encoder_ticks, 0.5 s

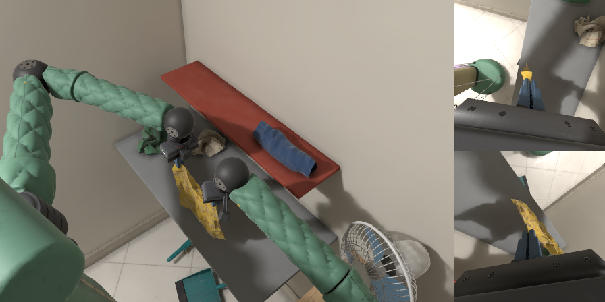R joints 74 17 -75 121 -101 86 -148, 531 191 301, -2 34 -94, -93 34 15, 2. L joints 106 77 -105 137 87 -96 -27, 518 389 303, -1 18 -98, 100 6 0, 2. Torso joints 751. Base. Camera 208 -330 1164, 39 57 -72, 82 -57 0
2890,2238,1196,3423,898,3030,366,2,3252,2919,848,3606,3043,950,1740,2,751,0,0,2048

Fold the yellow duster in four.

2883,2237,1195,3432,915,3034,379,0,3246,2928,849,3614,3065,945,1737,1,751,0,0,2048
